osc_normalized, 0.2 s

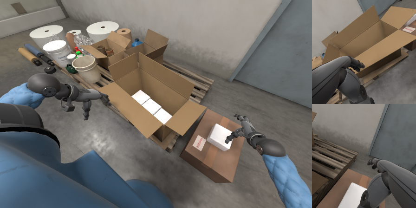R 733 -142 406, 8 35 -93, 100 -1 8, 96, tips 17 -37 107, 32 130 106, 6 131 107, -21 131 104. L 364 437 538, -17 -1 -99, -99 0 17, 96, tips 17 13 122, 29 -106 124, 6 -107 125, -18 -107 121. Camera 297 44 990, 47 34 -82, 59 -81 0

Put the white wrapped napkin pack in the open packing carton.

[0.014, 0.005, -0.258, -0.023, 0.011, 0.007, -1.00, 0.000, 0.000, 0.000, 0.000, 0.000, 0.000, 0.000, 0.000, 0.000, 0.000, 0.000, 0.000, 0.000, 0.000, 0.000, 0.000, 0.000, 0.000, -1.00, 0.000, 0.000, 0.000, 0.000, 0.000, 0.000, 0.000, 0.000, 0.000, 0.000, 0.000, 0.000]
